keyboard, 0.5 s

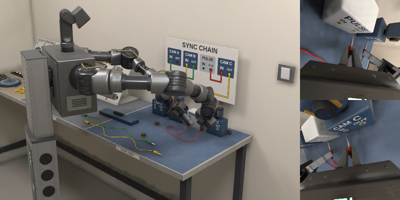R 281 871 1991, -3 83 55, 65 44 -62, 12. L 213 870 2057, 67 73 -13, 57 -62 -54, 12. Base. Camera 1745, 0 34 94, 100 0 0

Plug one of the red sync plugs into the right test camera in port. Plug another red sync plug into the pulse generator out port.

R> d3 w3 x12 L> d3 w3 x12
